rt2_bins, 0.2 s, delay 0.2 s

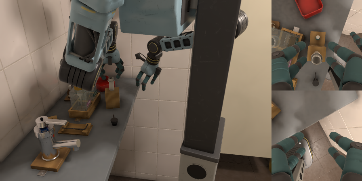R 213 -313 882, 32 -17 -93, -27 -96 9, 50, tips 19 -33 131, 19 33 131, -19 33 131, -19 -33 131. L 321 -175 973, 18 -30 -94, -85 -52 0, 43, tips 19 29 131, 19 -30 131, -19 -30 131, -19 29 131. Base. Camera -150 623 1376, 36 -81 -47, -92 -39 -2

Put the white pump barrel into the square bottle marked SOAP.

0 128 128 128 128 128 128 140 128 128 128 128 128 128 128 128 128 128 128 128 128 128 128 128 128 128 164 128 125 128 128 131 128 128 131 128 128 125 128 128 128 128
